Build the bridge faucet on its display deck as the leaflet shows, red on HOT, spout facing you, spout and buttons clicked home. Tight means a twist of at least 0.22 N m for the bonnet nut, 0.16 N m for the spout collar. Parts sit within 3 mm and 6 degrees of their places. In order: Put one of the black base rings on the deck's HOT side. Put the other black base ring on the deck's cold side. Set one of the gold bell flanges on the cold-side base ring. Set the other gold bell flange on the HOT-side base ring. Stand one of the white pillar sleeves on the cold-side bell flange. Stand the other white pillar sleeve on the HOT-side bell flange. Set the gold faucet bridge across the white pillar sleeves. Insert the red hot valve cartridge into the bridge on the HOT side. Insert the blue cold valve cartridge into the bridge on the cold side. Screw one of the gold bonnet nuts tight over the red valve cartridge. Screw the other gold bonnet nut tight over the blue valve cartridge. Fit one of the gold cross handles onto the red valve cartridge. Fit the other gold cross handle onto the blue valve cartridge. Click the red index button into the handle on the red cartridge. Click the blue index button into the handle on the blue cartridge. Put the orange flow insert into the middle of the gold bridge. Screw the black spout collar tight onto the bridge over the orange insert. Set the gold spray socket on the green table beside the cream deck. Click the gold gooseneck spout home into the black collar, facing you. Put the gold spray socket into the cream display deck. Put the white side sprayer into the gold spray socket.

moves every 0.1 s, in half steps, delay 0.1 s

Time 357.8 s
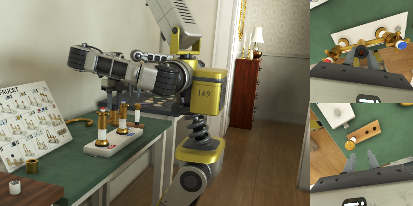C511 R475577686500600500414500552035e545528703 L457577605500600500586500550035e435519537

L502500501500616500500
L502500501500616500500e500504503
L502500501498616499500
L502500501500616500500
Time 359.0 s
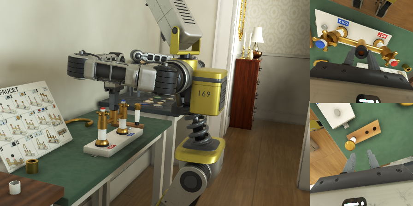C511 R475577686500600500414500552035e545528703 L457577605500600500453500412035e434525537

L502500501500616500500e500498500
L502500501500614500500
L502500501498608499500
L502500501500594500500
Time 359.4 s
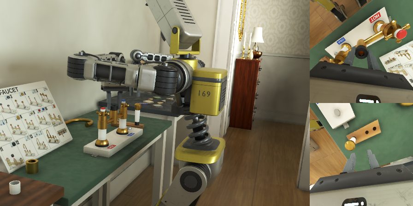C511 R475577686500600500414500552035e545528703 L457577605500600500403500477035e434526537

L500500500500566500500
L500500500500532500500
hold
hold
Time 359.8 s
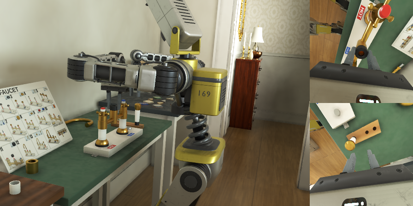C511 R475577686500600500414500552035e545528703 L457577605500600500401500517035e434526537

L502500501500500500513
hold
L500498500
hold
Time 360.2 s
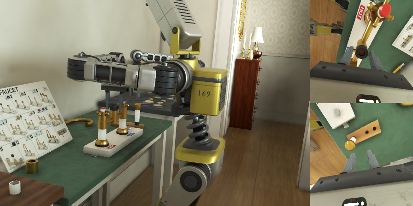C511 R475577687500600500414500552035e545528703 L457577606500600500401500517048e434526537

L498500499500494500500
L500500500500468500500
L500500500500436500500
L500500500500412500500
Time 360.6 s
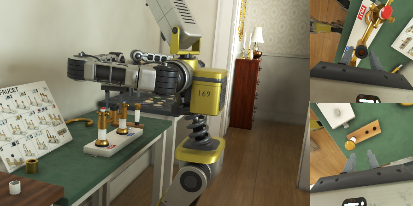C511 R475577686500600500414500552035e545528703 L457577605500600500400500500048e434526537

L500502500500396500500
L500500500500390500500
L500500500500390500500
L500500500500390500500
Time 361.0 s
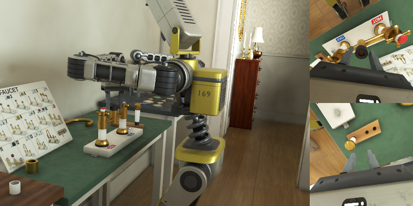C511 R475577687500600500414500552035e545528703 L457577605500600500428500431048e434525537

L500500500500388500500
L500500500500388500500e502488501
L500500500500390500500
L500500500500390500500
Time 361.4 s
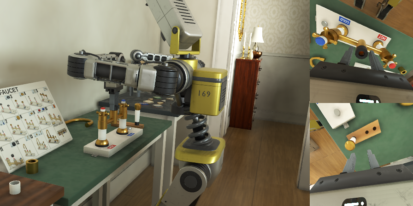C511 R475577686500600500414500552035e545528703 L457577605500600500502500400048e434523537

L500500500500388500500
L500500500500388500500
L500500500500390500500
L500500500500390500500
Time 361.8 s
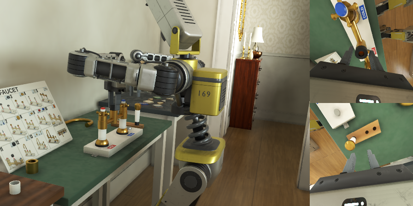C511 R475577687500600500414500552035e545528703 L457577606500600500575500434048e434522537

L500500500500390500500e503484503
L500500500500390500500
L500500500499388502500
L500500500499388502500
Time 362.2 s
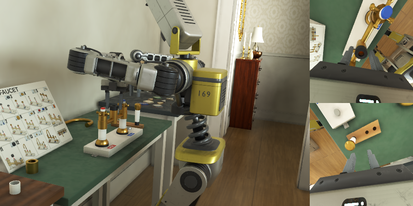C511 R475577687500600500414500552035e545528703 L457577605500600500599500510048e435519537

L500500500500390500500
L500500500500390500500
L500500500500392500500
L500500500502402501500
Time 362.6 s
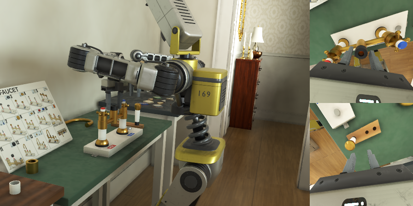C511 R475577686500600500414500552035e545528703 L457577605500600500560500580048e435517537

L500500500500420500500
L500500500500454500500
L500500500500484500500
hold
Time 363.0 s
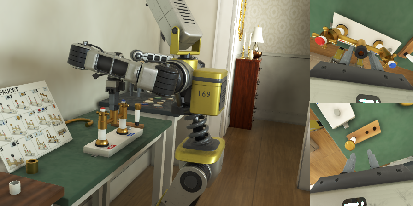C511 R475577687500600500414500552035e545528703 L457577606500600500517500599048e435516537

hold
L500500500500500500493
hold
hold
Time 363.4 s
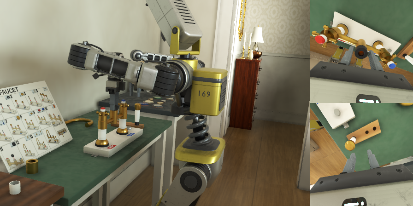C511 R475577687500600500414500552035e545528703 L457577605500600500516500599041e435516537

L500500500500500500493
hold
L499500502500500500493
hold
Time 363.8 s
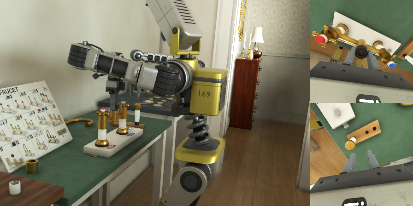C511 R475577686500600500414500552035e545528703 L457577605500600500516500599035e435516537

hold
L499500502500516500500
L499500502500546500500
L499500502500574500500
L499500502500594500500
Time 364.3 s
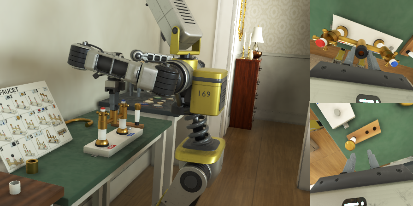C511 R475577686500600500414500552035e545528703 L457577605500600500538500593035e435517537

L499500502500602500500e498504499
L499500502500606500500
L499500502500606500500
L500500503500606500500
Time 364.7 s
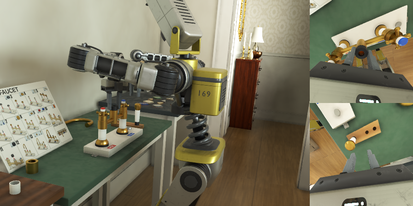C511 R475577686500600500414500552035e545528703 L457577605500600500591500542035e435519537

L500500503500606500500
L500500503500606500500
L500500503500606500500
L500500503500606500500
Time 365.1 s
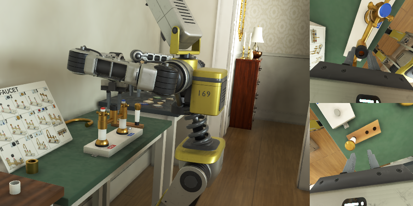C511 R475577686500600500414500552035e545528703 L457577605500600500594500466035e435521537

L500500503500606500500
L502500501500606500500
L502500501500596500500
L502500501501580498500
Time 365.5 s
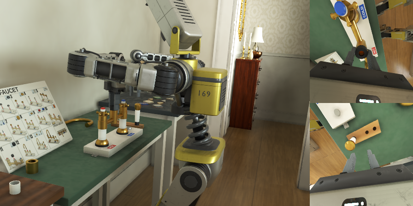C511 R475577686500600500414500552035e545528703 L457577605500600499544500410035e434523537

L502500501501568498500
L502500501500562500500
L502500501500562500500
L502500501501562498500
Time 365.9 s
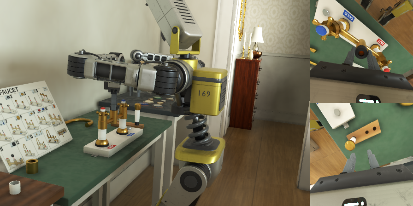C511 R475577686500600500414500552035e545528703 L457577605500600500496500400035e434524537

L502500501501550498500
L499500502500526500500
hold
hold
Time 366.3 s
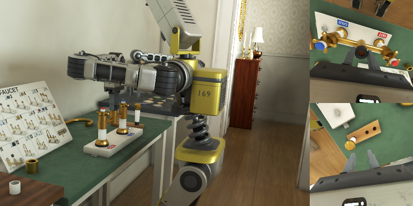C511 R475577686500600500414500552035e545528703 L457577605500600500469500405036e434525537

L499500502500504500529
hold
hold
hold
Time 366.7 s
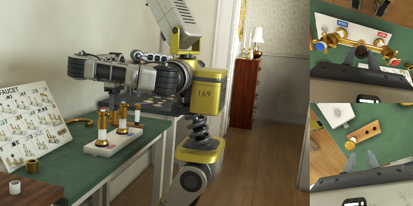C511 R475577686500600500414500552035e545528703 L457577605500600500469500405036e434525537

hold
hold
hold
hold
L501490498500498500500e502488501
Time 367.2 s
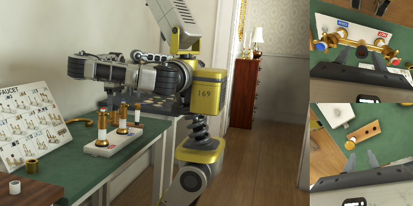C511 R475577687500600500414500552035e545528703 L457577606500600500468500405065e434525537

L500474500500494500500e503478503
L497446495500484497500
L493416487499472494500
L478422464499458494500
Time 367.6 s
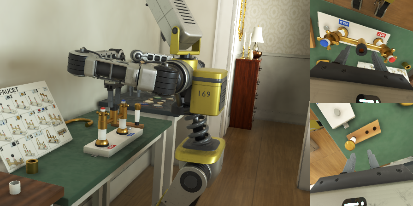C511 R475577687500600500414500552035e545528703 L457569605501600500476500403065e435519535

L456464434499446492500
L438508411500442490500
L434540406500444490500
L435552409502446491500
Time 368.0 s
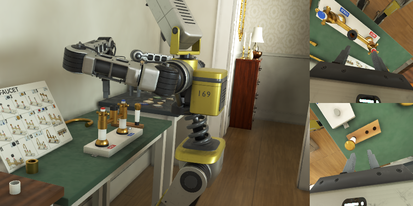C511 R475577686500600500414500552035e545528703 L446563590507600502515501401065e434521515

L435556409502448491500
L433556408503450493500e529530397
L433554408503450493500e535524405
L435552409504448495500
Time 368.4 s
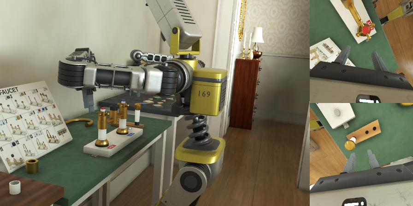C511 R475577686500600500414500552035e545528703 L432575570512599508552501414065e440528493

L435554409504448495500
L433554410505448494500
L432554409507448495500
L432554409507448498500
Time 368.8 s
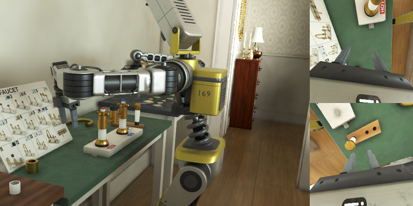C511 R475577686500600500414500552035e545528703 L417587550512598517581500441065e449533478

L432554409507448498500
L432552412507450498500
L435550415507452498500
L447544432507462498500
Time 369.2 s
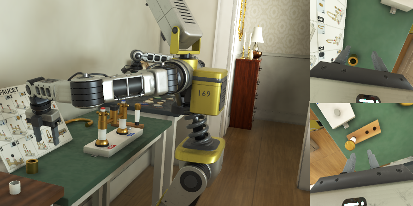C511 R475577686500600500414500552035e545528703 L402599531506596526597500476065e455537471

L467536458503476500500
L485522483502490501500
L495510496
hold
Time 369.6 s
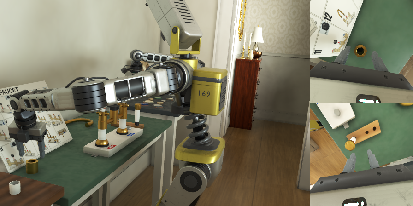C511 R475577687500600500414500552035e545528703 L396605523502596529600500491065e456538471

hold
hold
hold
L500518500500498500500
L501536498e492504507
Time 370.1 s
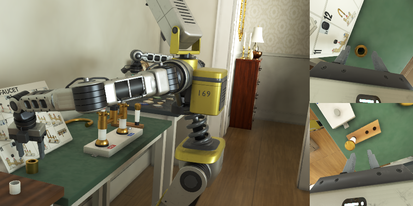C511 R475577687500600500414500552035e545528703 L396606523502596529600500491065e456539471

L501542498
L500534500
L501522498
L500508500
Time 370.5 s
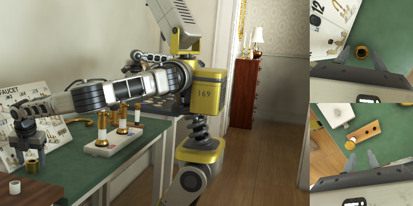C511 R475577687500600500414500552035e545528703 L396614523502596529600500492065e455540472

hold
hold
L500500500498500499460
L500500500498500499460
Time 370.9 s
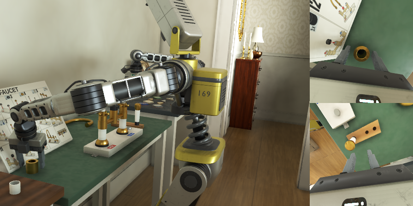C511 R475577686500600500414500552035e545528703 L396614523502596529600500492048e454540472

L500500500500500500460
L500500500500500500490
L500496500500500500490
L500482500500500500490
L502466510
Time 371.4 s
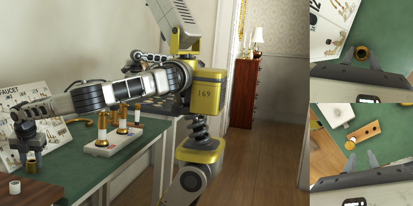C511 R475577686500600500414500552035e545528703 L396613523503596529600500492042e455540472

L515462543
L527468581
L536482608
L540494619
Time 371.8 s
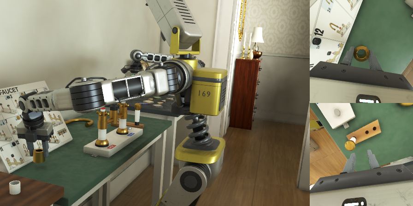C511 R475577687500600500414500552035e545528703 L402607538502596529600500492042e452539474

L542500623
L543500622e458504559
L543498622e457502566
L542498621e458506574
